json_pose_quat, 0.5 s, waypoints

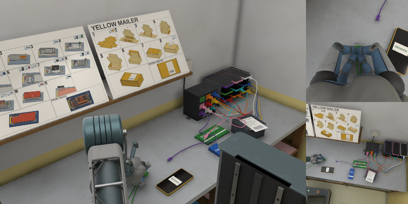R -227 -538 23, -63 -33 -70, 10 86 -50, 8, tips 0 -14 155, 12 0 155, 0 13 155, -11 0 155. Base. Camera 349 214 854, -58 -67 -47, -75 66 -1
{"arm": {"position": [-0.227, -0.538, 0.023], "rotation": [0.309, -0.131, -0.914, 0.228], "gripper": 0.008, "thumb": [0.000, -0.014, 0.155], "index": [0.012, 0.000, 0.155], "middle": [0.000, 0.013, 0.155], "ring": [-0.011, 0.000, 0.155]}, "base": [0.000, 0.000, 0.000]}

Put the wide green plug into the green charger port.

{"arm": {"position": [-0.228, -0.541, 0.021], "gripper": 0.015, "thumb": [0.000, -0.017, 0.157], "index": [0.017, 0.000, 0.158], "middle": [0.000, 0.017, 0.157], "ring": [-0.017, 0.000, 0.157]}}
